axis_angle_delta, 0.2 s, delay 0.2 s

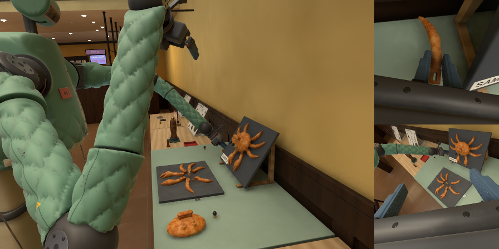R 586 -229 1520, 36 82 -45, 79 -52 -32, 110. L 930 459 917, 66 -25 -71, -35 -94 0, 20. Camera 527 -973 1469, 9 97 -24, 99 -11 -6

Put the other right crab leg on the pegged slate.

right position: -0.2 -0.1 0.1
left position: -8.2 0.9 3.1; rotation: 0.03 0.02 -1.00 10.5; gripper: 1.7
